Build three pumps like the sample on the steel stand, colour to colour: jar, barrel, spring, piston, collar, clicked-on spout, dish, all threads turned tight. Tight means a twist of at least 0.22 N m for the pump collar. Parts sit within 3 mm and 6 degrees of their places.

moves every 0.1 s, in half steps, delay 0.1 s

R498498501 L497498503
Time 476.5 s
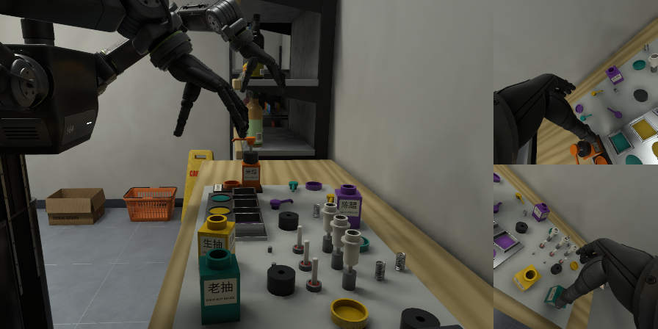C513 R484519387500600500600500507081t513490603i518589604m503590605r489590602l476588586e398472342 L508506479500600500400500493081t513510603i518411604m503410605r489410602l476412586e437457537

B504500506
B515499520
B528498536
B535497545
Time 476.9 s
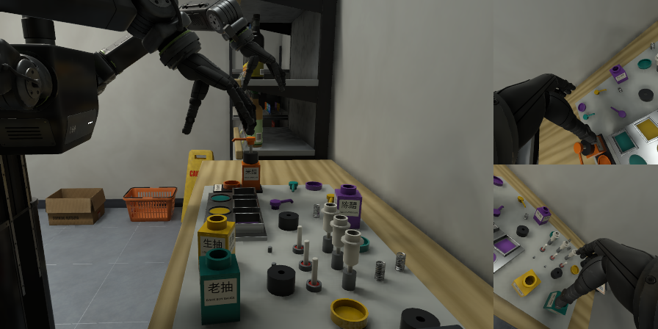C513 R492519393500600500599500513081t513490603i518589604m503590605r489590602l476588586e411472344 L511504487501600500401501487081t513510603i518411604m503410605r489410602l476412586e439458541

B533498543
B524498531
B510499514
hold
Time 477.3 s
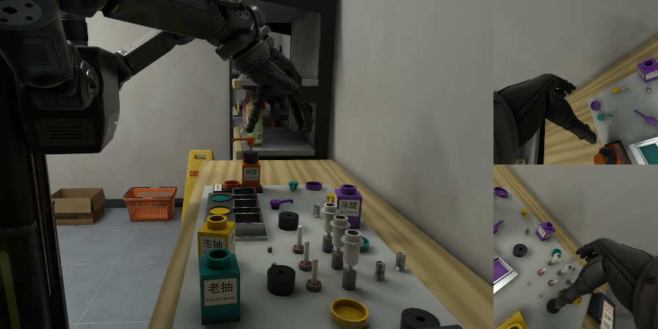C513 R513520407499600500598501522081t513490603i518589604m503590605r489590602l476588586e432472349 L523507502499600500402499478081t513510603i518411604m503410605r489410602l476412586e442457549

L479490494
hold
hold
hold
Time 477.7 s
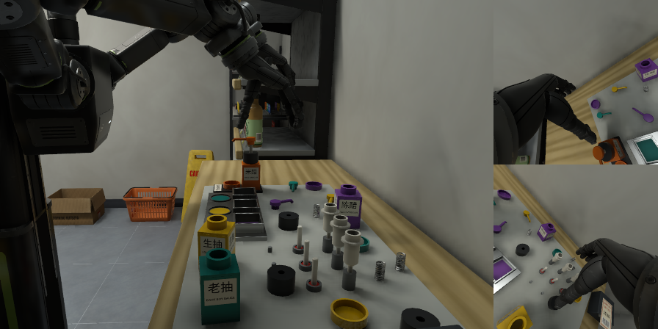C513 R509519405500600500598500522081t513490603i518589604m503590605r489590602l476588586e432472349 L520505500500600500402500478081t513510603i518411604m503410605r489410602l476412586e442457548

hold
hold
hold
L494496500
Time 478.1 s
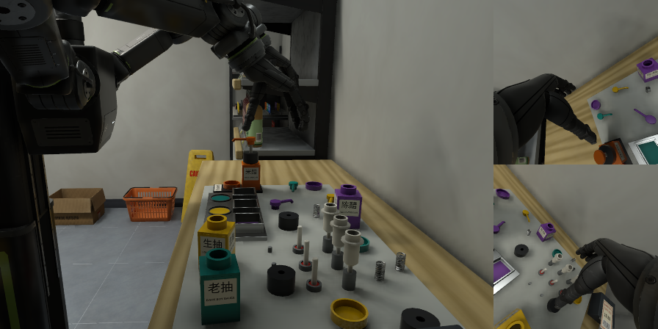C513 R510519406500600500598500522081t513490603i518589604m503590605r489590602l476588586e432472349 L520505501500600500402500478081t513510603i518411604m503410605r489410602l476412586e442457548

hold
hold
hold
R496498499
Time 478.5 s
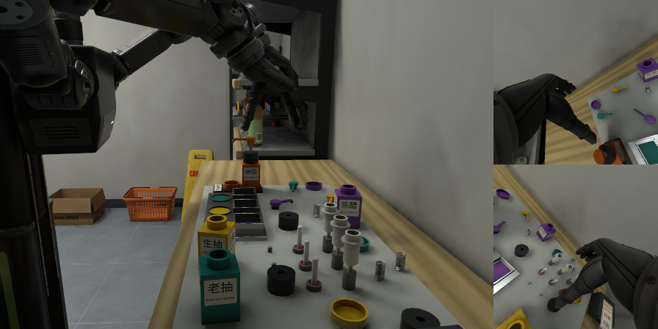C513 R510519406500600500598500522081t513490603i518589604m503590605r489590602l476588586e432472349 L521506501500600500402500478081t513510603i518411604m503410605r489410602l476412586e442457548

R493500494498500499500
R494502484496500499500e492496500
R494506469494502498500e482494497
R493512455492504498500e472492495
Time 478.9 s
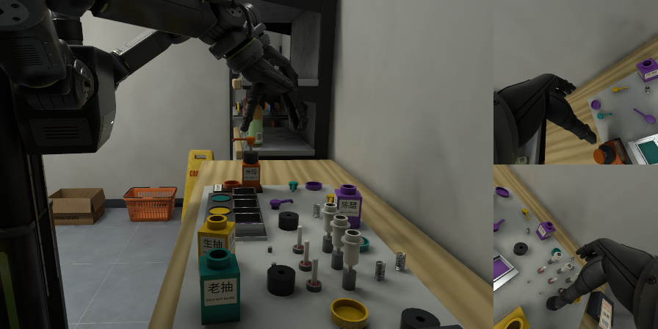C513 R510520403500600499598500522081t513490603i518589604m503590605r489590602l476588586e430472348 L520506501500600500402500478081t513510603i518411604m503410605r489410602l476412586e442457548

R489516439490504497500e465496493
R484522427490504497500e457498491
R476526417490506497500e449502489
R472534410492506500500e444510485
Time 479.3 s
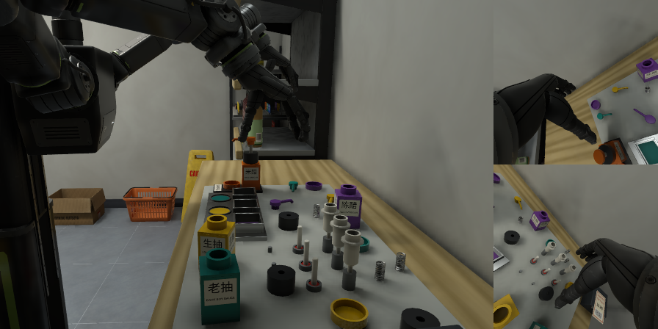C513 R508524391502600494598500519081t513490603i518589604m503590605r489590602l476588586e423472347 L520506501500600500402500478081t513510603i518411604m503410605r489410602l476412586e442457548

R464540408492506500500e440518484
R460548411494506500500e438528484
R454556417498506501500e438536484
R451562427e440546484
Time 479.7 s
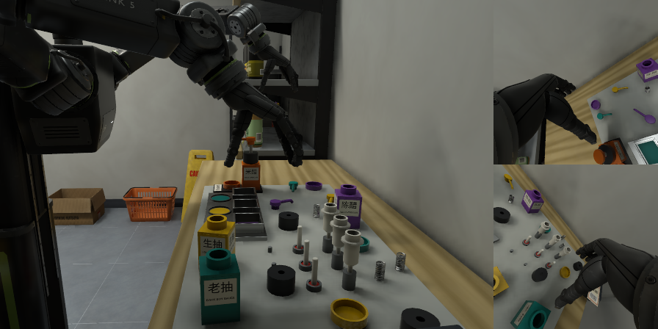C513 R502532375501600491599500515081t513490603i518589604m503590605r489590602l476588586e411475344 L520506501500600500402500478081t513510603i518411604m503410605r489410602l476412586e442457548

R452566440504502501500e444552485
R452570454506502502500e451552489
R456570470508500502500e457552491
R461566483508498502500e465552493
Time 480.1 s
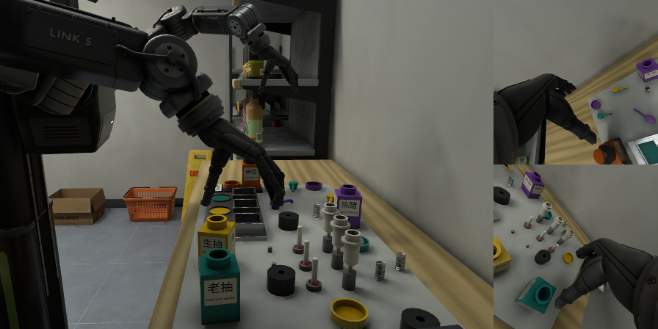C513 R496542366501600494599500514081t513490603i518589604m503590605r489590602l476588586e404482342 L520506501500600500402500478081t513510603i518411604m503410605r489410602l476412586e442457548

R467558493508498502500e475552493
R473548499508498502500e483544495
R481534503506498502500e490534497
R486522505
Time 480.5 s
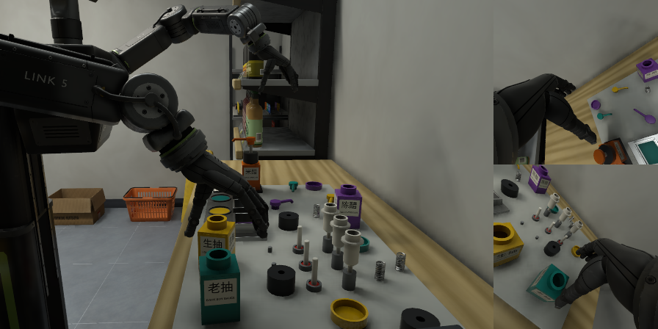C513 R490553365500600499599500516081t513490603i518589604m503590605r489590602l476588586e397492341 L520506501500600500402500478081t513510603i518411604m503410605r489410602l476412586e442457548

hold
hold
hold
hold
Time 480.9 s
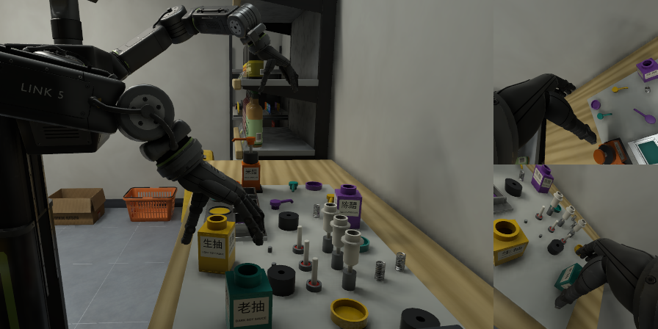C513 R489554365500600500599500516081t513490603i518589604m503590605r489590602l476588586e397493341 L520506501500600500402500478081t513510603i518411604m503410605r489410602l476412586e442457548

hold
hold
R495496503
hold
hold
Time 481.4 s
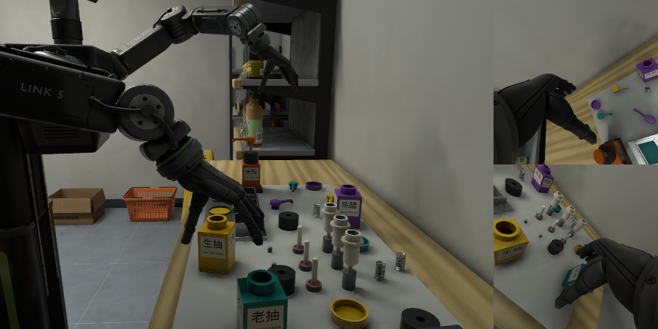C513 R489554365500600500599500516081t513490603i518589604m503590605r489590602l476588586e397492341 L520506501500600500402500478081t513510603i518411604m503410605r489410602l476412586e442457548

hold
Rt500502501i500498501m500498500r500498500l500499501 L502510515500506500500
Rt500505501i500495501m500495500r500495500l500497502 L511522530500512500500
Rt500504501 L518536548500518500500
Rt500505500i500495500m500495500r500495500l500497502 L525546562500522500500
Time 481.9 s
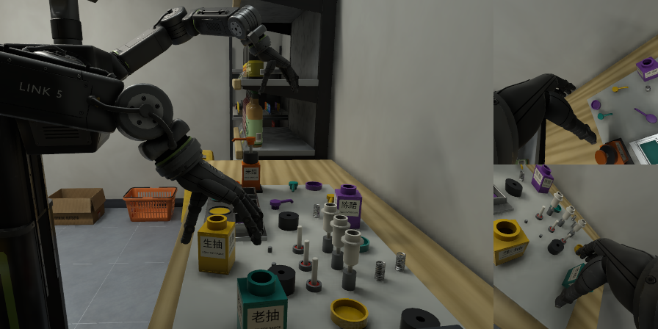C513 R489554365500600500599500516081t513493604i518585605m503587605r490587602l476586587e397492341 L522508503500600500402500482081t513510603i518411604m503410605r489410602l476412586e442460552

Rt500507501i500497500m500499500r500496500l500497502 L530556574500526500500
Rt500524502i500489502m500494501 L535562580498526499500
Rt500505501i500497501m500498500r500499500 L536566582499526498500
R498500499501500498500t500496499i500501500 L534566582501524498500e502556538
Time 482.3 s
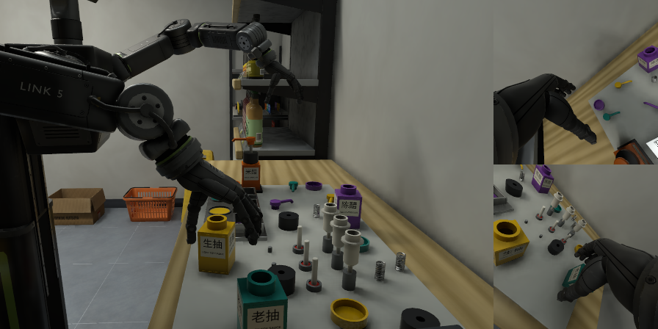C513 R489554366500600500599500516061t513506606i518578606m503582606r490582602l476582589e397492341 L527518516499600500400499497081t513510603i518411604m503410605r489410602l476412586e442470560

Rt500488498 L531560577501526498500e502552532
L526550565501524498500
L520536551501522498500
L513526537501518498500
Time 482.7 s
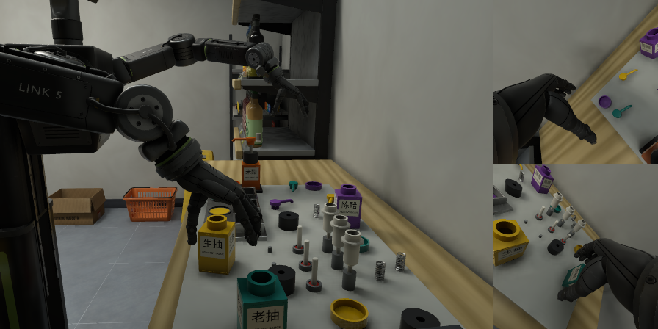C513 R489554365500600500599500516070t513498605i518581606m503582605r490582602l477581589e396493341 L532527527500600500401500511081t513510603i518411604m503410605r489410602l476412586e442476564

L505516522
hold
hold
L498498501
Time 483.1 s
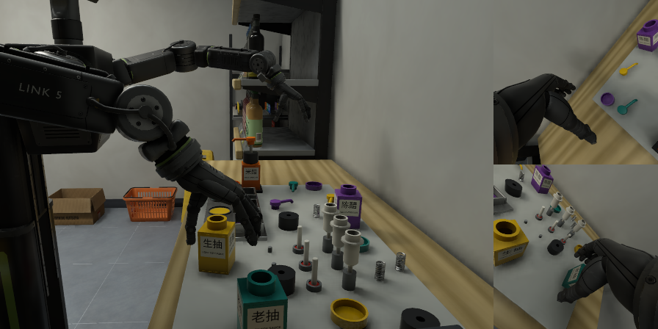C513 R489554365500600500599500516072t512497604i518581606m503582605r490582602l477581589e396492341 L534531531501600500402501519081t513510603i518411604m503410605r489410602l476412586e443481566

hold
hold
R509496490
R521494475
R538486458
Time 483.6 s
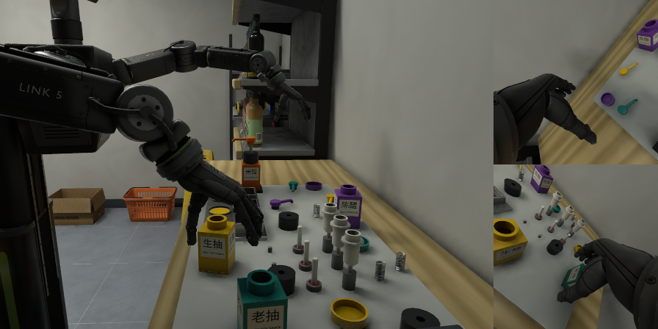C513 R491554364500600500599500516072t513497604i518581606m503582605r490582602l477581589e398493341 L534530532501600500402501519081t513510603i518411604m503410605r489410602l476412586e443481566

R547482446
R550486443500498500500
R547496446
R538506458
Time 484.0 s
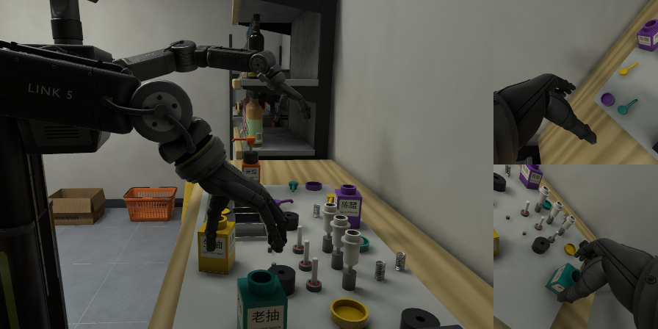C513 R500552354500600501599500517072t513497604i518581606m503582605r490582602l477581589e404494340 L535531531501600500402501519081t513510603i518411604m503410605r489410602l476412586e443481566

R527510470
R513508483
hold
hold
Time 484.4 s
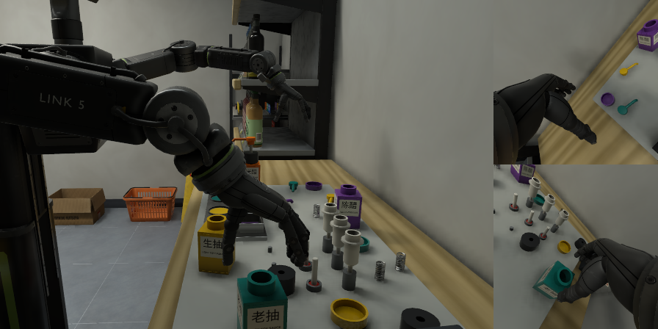C513 R503554350500600500599500517072t513497604i518581606m503582605r490582602l477581589e408495339 L534531531501600500402501519081t513510603i518411604m503410605r489410602l476412586e443480566

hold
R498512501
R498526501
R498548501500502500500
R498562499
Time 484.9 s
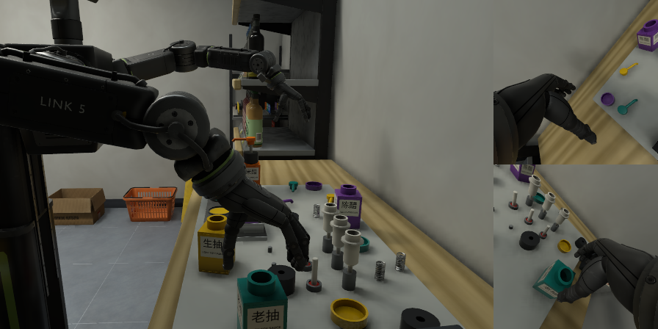C513 R503556350500600500599500517072t513497604i518581606m503582605r490582602l477581589e408496339 L534530531501600500402501519081t513510603i518411604m503410605r489410602l476412586e443481566

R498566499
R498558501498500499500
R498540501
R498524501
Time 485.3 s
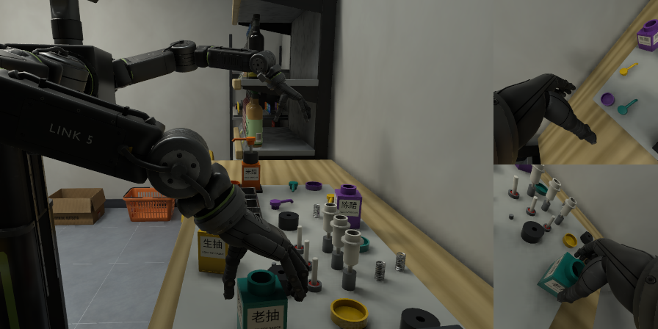C513 R503568350500600500599500516072t513497604i518581606m503582605r490582602l477581589e412496339 L535531531501600500402501519081t513510603i518411604m503410605r489410602l476412586e443481566

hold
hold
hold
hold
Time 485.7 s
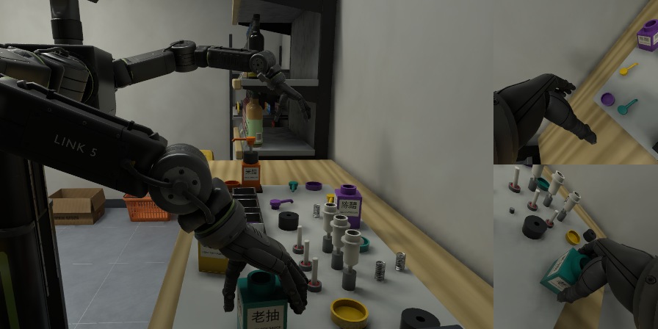C513 R503570350500600500599500516072t513497604i518581606m503582605r490582602l477581589e412497339 L534530531501600500402501519081t513510603i518411604m503410605r489410602l476412586e443480566

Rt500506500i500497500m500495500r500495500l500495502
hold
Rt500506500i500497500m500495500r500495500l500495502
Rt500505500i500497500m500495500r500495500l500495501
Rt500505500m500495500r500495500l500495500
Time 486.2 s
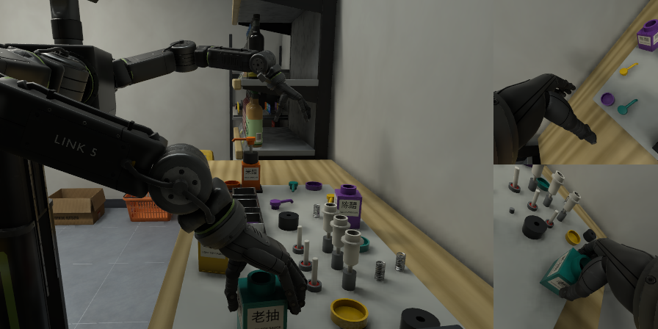C513 R504570350500600500599500516060t513504604i518577606m503576605r490576602l477574592e412497339 L534530531501600500402501519081t513510603i518411604m503410605r489410602l476412586e443480566

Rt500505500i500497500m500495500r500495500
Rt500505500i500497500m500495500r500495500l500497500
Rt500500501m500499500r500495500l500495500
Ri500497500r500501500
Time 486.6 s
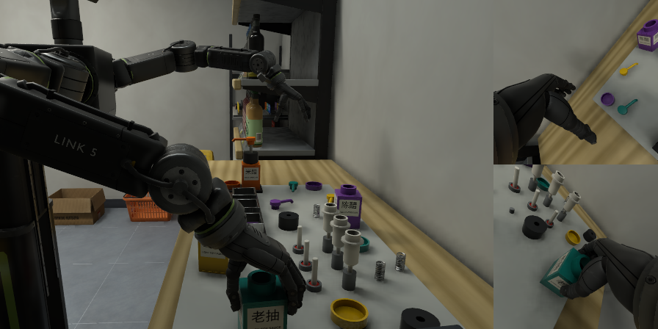C513 R504570350500600500599500516054t513506604i518574606m503572605r490571602l477569592e412497339 L534530531501600500402501519081t513510603i518411604m503410605r489410602l476412586e443480566

Ri500497500m500501500r500501500l500496500
Rt500498500i500497500l500496500
R498496501t500497500i500502500l500496500
R497478503t500502500i500499500m500498500l500505500e496506499
R496456507t500509500i500497500m500497500r500499500
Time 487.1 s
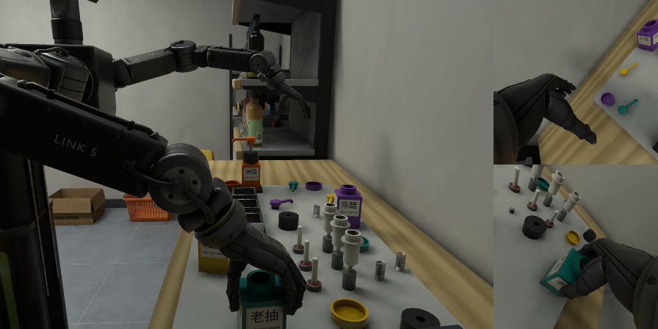C513 R504570350500600500599500516057t513503605i518573606m503573605r490572602l477563592e412497339 L534530531501600500402501519081t513510603i518411604m503410605r489410602l476412586e443480566

R497430520t500514499i500494499m500496499r500498500
R496416538500502500500
R494412569t500512499i500493499m500494499l500499500
R494422594500502500500t500512499i500491500m500493500r500498500l500497500
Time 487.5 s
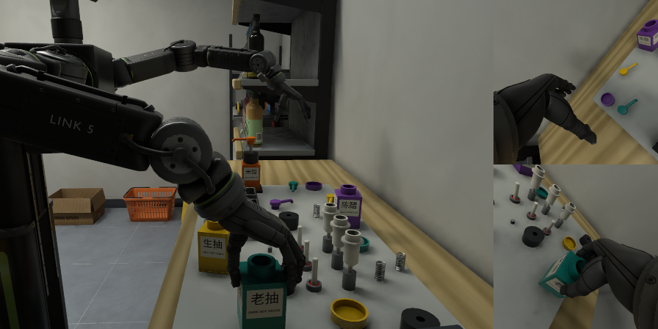C513 R503558354500600500599500516052t513507605i518572605m503572605r489572602l477570592e409496339 L534530531501600500402500519081t513510603i518411604m503410605r489410602l476412586e443480566

R493438612500504500500
R494454623t500513499
R493468628i500493500
R494478633502502501500e556520500
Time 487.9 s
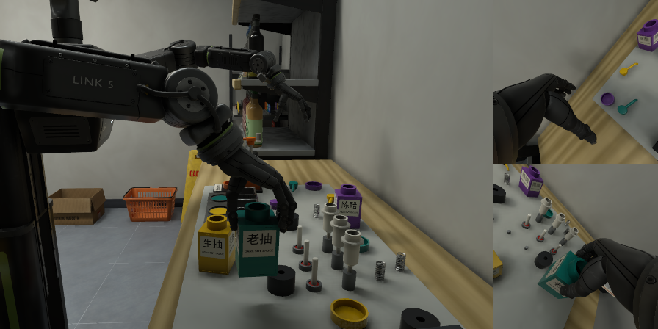C513 R502549370500600499599500514052t513506605i518570605m503570606r489571602l477567592e410495339 L534531531501600500402500519081t513510603i518411604m503410605r489410602l476412586e443480566

R492484632
R494488633500502500500
R493492635500502500500
R493496635500504500500
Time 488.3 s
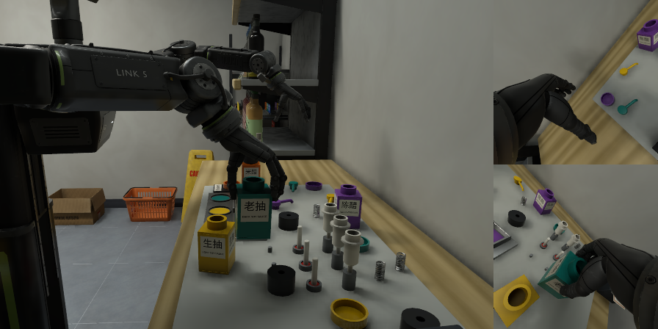C513 R501546395500600499599500513052t513506605i518571606m503570606r489571602l477567592e425500341 L534530531501600500402501519081t513510603i518411604m503410605r489410602l476412586e443480566

R491500634
R492502632
R492502630502502499500e625520560
R493504628e626488573
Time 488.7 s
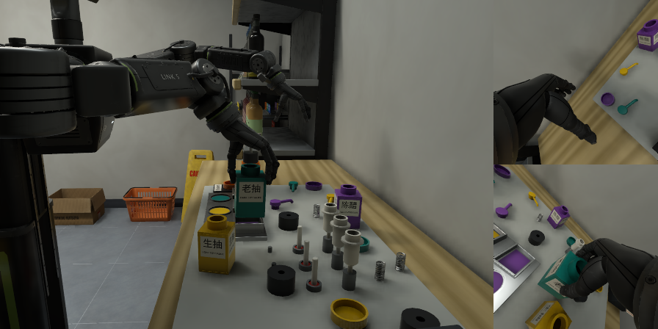C513 R500546418499600499599501511052t513506605i518571606m503570606r489571602l477567592e446505349 L535531531501600500402501519081t513510603i518411604m503410605r489410602l476412586e443480566

R493506628502502501500e624450587 Le502504499
R493508628500502500500e621426607
R493512627e611424620
R493514628500504500500e600430632
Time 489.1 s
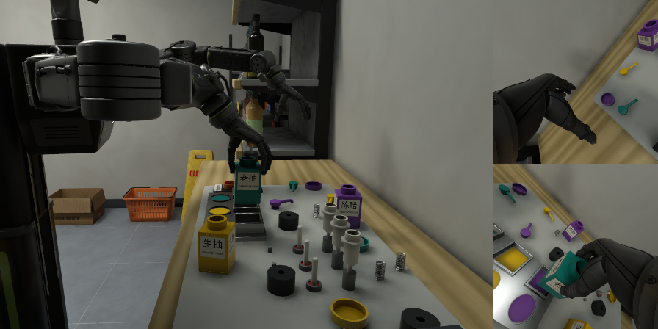C513 R499548441499600500600501510052t513506605i518571606m503570606r489571602l477567592e467495366 L534530531501600500402500519081t513510603i518411604m503410605r489410602l476412586e443481567

R490518630e586436645
R490520630e570436657
R490524630500502500500e553434665
R491526628501502498500e536438669
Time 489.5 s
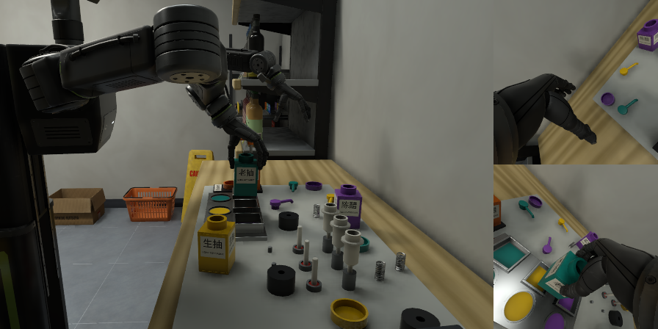C513 R498551463499600500600501508052t513506605i518571606m503570606r489571602l477567592e480483392 L535531532501600500402501519081t513510603i518411604m503410605r489410602l476412586e442481567

R492526616501502498500e518446660
R494526602e504458642
R494520577502502501500e498480607
R495516557e498494572
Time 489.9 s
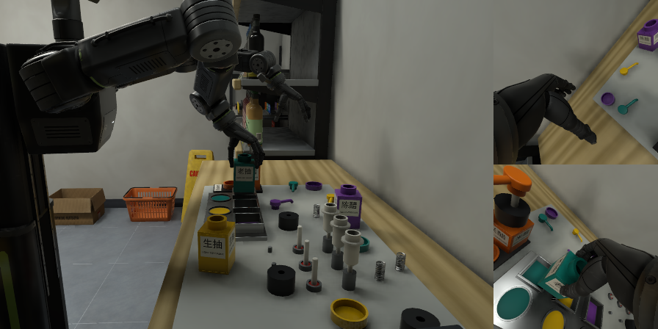C513 R497556483500600499600500506052t513506605i518571606m503570606r489571602l477567592e481475417 L534531532501600500402501519081t513510603i518411604m503410605r489410602l476412586e442480567

R496508532e500506539
hold
hold
R498498499501500498500
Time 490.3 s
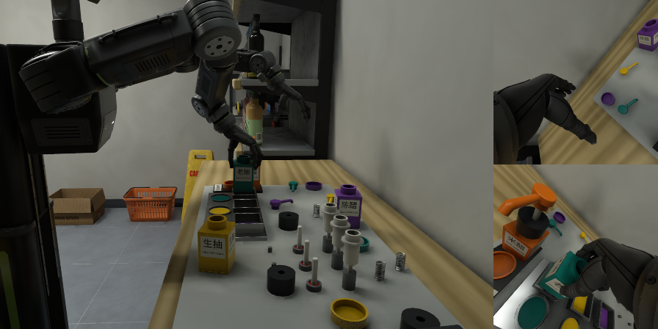C513 R497558489499600500600501505052t513506605i518571606m503570606r489571602l477567592e481476422 L534531532501600500402501519081t513510603i518411604m503410605r489410602l476412586e442481567

hold
hold
R499498498
R502496494499498496500
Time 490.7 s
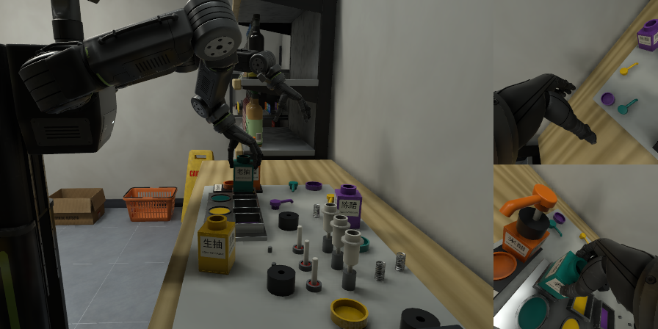C513 R497558489500600500600500505052t513506605i518571606m503570606r489571602l477567592e481476422 L534531532501600500402501519081t513510603i518411604m503410605r489410602l476412586e442481567

R502498492497496495500
R502502494
R501508496
R499512498
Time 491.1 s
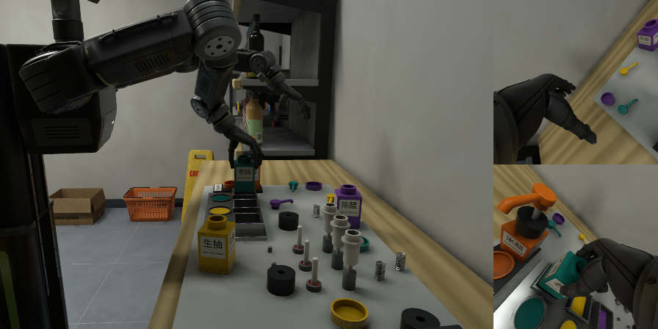C513 R497558488502600499600498507052t513506605i518571606m503570606r489571602l477567592e481476422 L534531532501600500402501519081t513510603i518411604m503410605r489410602l476412586e442481567

R499512498
R498512499
R498512499
R498512499
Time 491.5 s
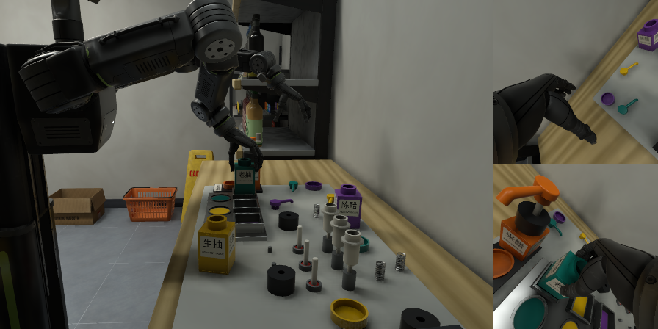C513 R497561488502600499600498507052t513506605i518571606m503570606r489571602l477567592e482478423 L534531532501600500402501519081t513510603i518411604m503410605r489410602l476412586e442481567

R499512498
R499512498
R497514497
R496514499
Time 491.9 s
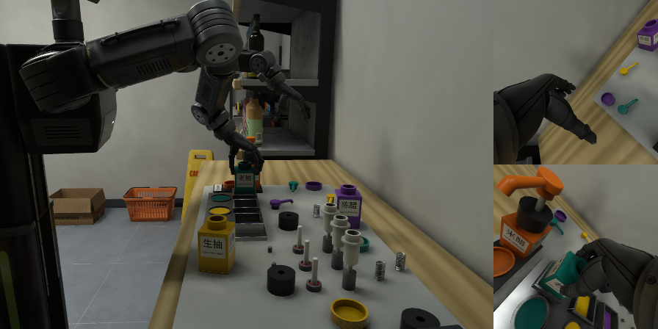C513 R497563488502600499600498507052t513506605i518571606m503570606r489571602l477567592e482479423 L534531532501600500402501519081t513510603i518411604m503410605r489410602l476412586e442481567

R498512499
R499508498
hold
hold
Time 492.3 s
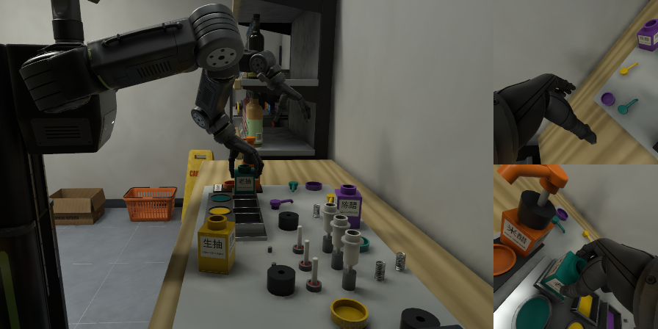C513 R497565488502600499600498507051t513506605i518571606m503570606r489571602l477567592e482480424 L534531532501600500402501519081t513510603i518411604m503410605r489410602l476412586e442481567

hold
Rt500508500i500496500m500496499
Rt500501500i500499500m500499500r500499500
Rt500499500i500501500m500501500r500501500l500501500
R498498499t500499500i500502500m500502500r500502500l500502500
R498482499t500498500i500502500m500502500r500503500l500503500
R498460499t500498500i500503500m500503500r500504500l500503500e491472494
R501432496t500493500i500507500m500508500r500508500l500510498e486454484
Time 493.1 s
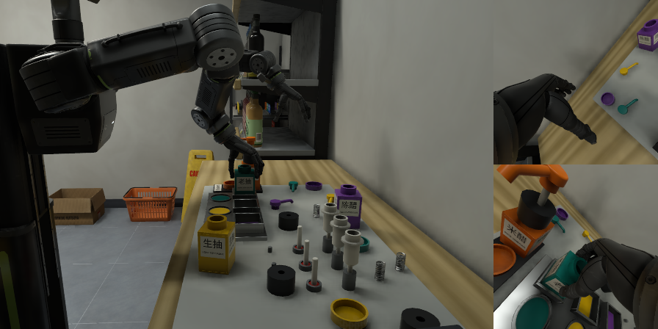C513 R497564488502600499600498507056t513504605i518573606m503573606r489573602l477569592e482479423 L534531532501600500402501519081t513510603i518411604m503410605r489410602l476412586e442481567

R509418490i500508500m500509500r500508500l500513497e479440478
R536426472501502498500e481448462
R566448455500504500500
R588472441500508500500
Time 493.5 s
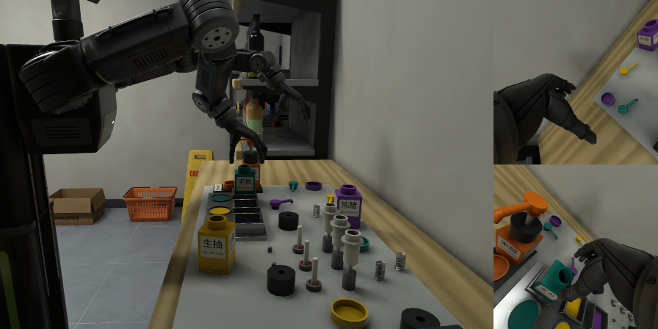C513 R501552486503600499600498507071t513497605i518581606m503581606r489581602l476582589e479470417 L534530532501600500402501519081t513510603i518411604m503410605r489410602l476412586e442481567

R598488435500508500500
R601498432500510500500
R601502432500508500500
R599506431502510501500
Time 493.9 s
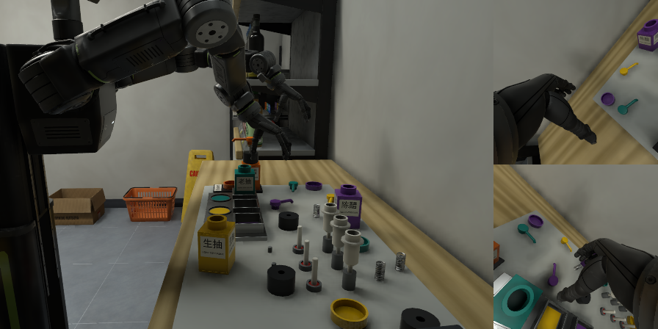C513 R518549475501600499600499502072t513497605i518581606m503582606r489582602l476582589e479473407 L535531532501600500402501519081t513510603i518411604m503410605r489410602l476412586e442481567

R598508433502508501500e509544459
R599510431500510500500e511552466
R598512433500508500500
R598512433501510498500
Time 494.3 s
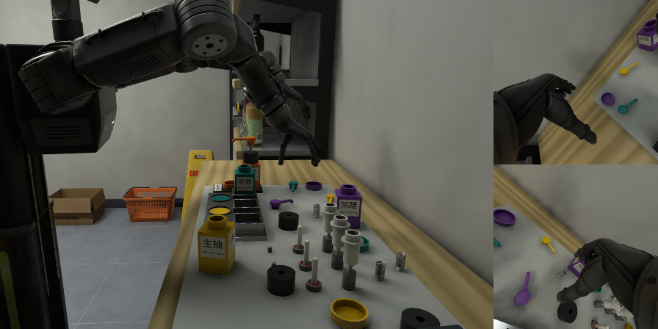C513 R536551464500600499600500497072t513497605i518581606m503582606r489582602l476582589e481480400 L534530532501600500402501519081t513510603i518411604m503410605r489410602l476412586e442481567

R596510434501510498500
R588508441501510498500
R575506450500508500500
R558506462500508500500
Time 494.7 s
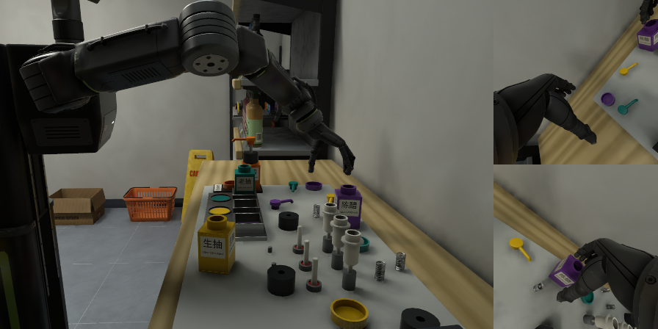C513 R552553453500600499600500491072t513497605i518581606m503582606r489582602l476582589e482486400 L534531532501600500402501519081t513510603i518411604m503410605r489410602l476412586e442481567

R538504473
R521500485501504498500
hold
hold
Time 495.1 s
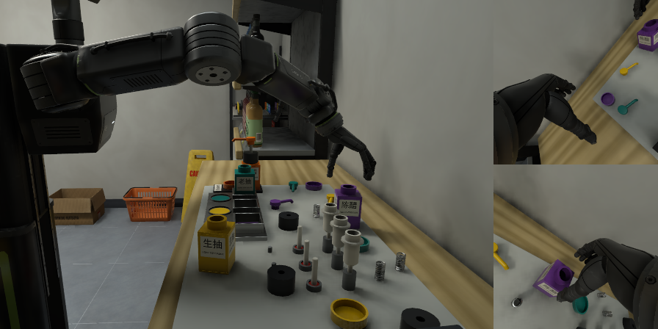C513 R559554449499600499599500488072t513497605i518581606m503582606r489582602l476582589e483488401 L535531532501600500402501519081t513510603i518411604m503410605r489410602l476412586e442481567

hold
R498512501
R497526503
R497548503e506522516
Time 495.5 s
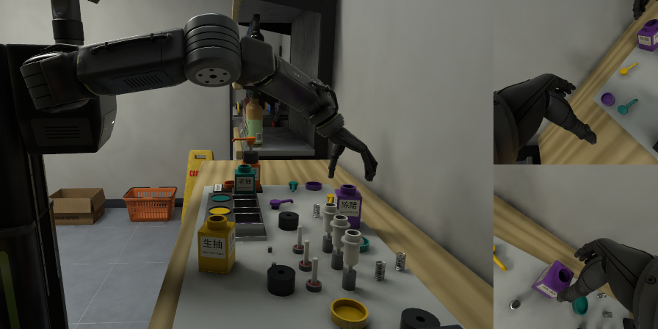C513 R560556449500600500599500488072t513497605i518581606m503582606r489582602l476582589e483489401 L534530532501600500402501519081t513510603i518411604m503410605r489410602l476412586e442481567

R497562503
R496566501
R496558501
R496542499
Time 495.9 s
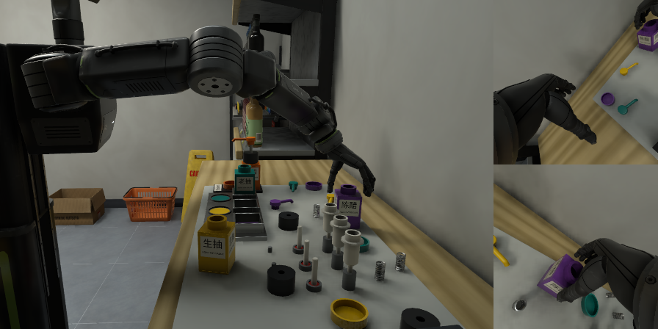C513 R560566449500600500599500488072t513497605i518581606m503582606r489582602l476582589e484494403 L534531532501600500402501519081t513510603i518411604m503410605r489410602l476412586e442480567

R498524499
R498510499
hold
R496500499
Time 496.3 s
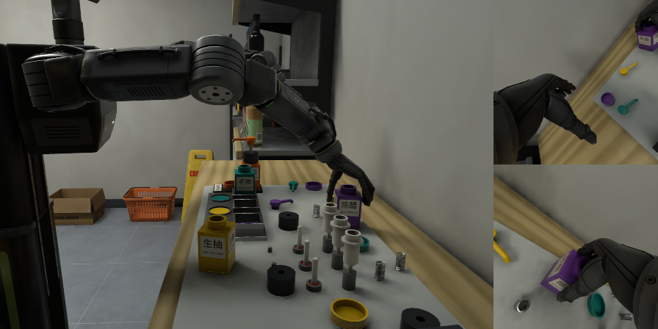C513 R560570449500600500599500488072t513497605i518581606m503582606r489582602l476582589e485496404 L534530532501600500402501519081t513510603i518411604m503410605r489410602l476412586e442480567

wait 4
R497498497
hold
hold
hold
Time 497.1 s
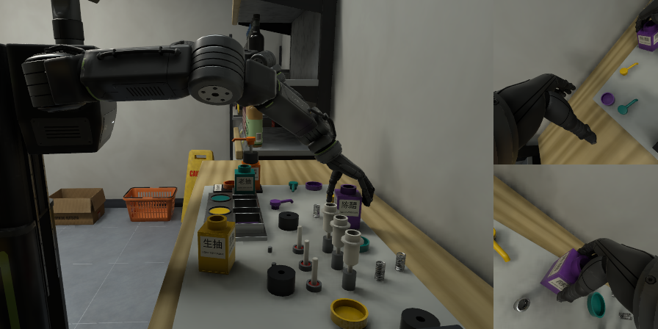C513 R560570449500600500599500488072t513497605i518581606m503582606r489582602l476582589e484496404 L534531532501600500402501519081t513510603i518411604m503410605r489410602l476412586e442480567

Rt500502500i500498500m500498500r500498500l500498501
Rt500504500i500496500m500496500r500496500l500496502
Rr500496500
Rt499504500i500496500m500496500r500496500l501496502
Rt499504500i500496500m500495500r500495500l501496501
Rt500504500i500496500l500496501
